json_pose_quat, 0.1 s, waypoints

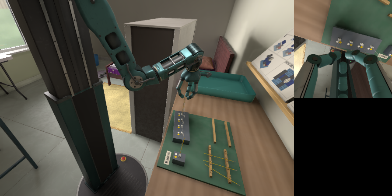R 306 356 181, 1 -8 -100, 14 -99 8, 15, tips 0 -14 152, 12 7 153, -17 10 152. Base. Camera 485 -271 572, -47 68 -55, 82 58 2
{"arm": {"position": [0.306, 0.356, 0.181], "rotation": [0.039, 0.997, 0.070, 0.003], "gripper": 0.015, "thumb": [0.000, -0.014, 0.152], "index": [0.012, 0.007, 0.153], "middle": [-0.017, 0.010, 0.152]}, "base": [0.000, 0.000, 0.000]}

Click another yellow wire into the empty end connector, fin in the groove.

{"arm": {"position": [0.340, 0.343, 0.201], "rotation": [0.065, 0.976, 0.197, 0.073], "gripper": 0.026, "index": [0.012, 0.007, 0.152], "middle": [-0.033, 0.020, 0.153]}}
